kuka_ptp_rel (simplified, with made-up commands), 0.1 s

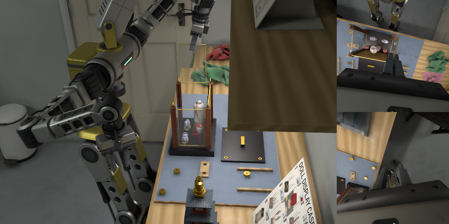R joints 108 101 -86 112 -85 111 -124, 283 -481 303, 0 0 -100, -70 -72 0, 31. L joints 142 45 -117 106 141 -99 67, 325 187 414, -25 -5 -97, -20 98 0, 2. Torso joints 464. Base. Camera 840 -1437 1186, -31 78 -54, 94 33 -6

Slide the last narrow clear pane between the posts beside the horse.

L: PTP_REL {A1 -1.32, A2 0.68, A3 -0.47, A4 1.74, A5 -1.47, A6 1.83, A7 0.28}
L: GRIP(0.4)
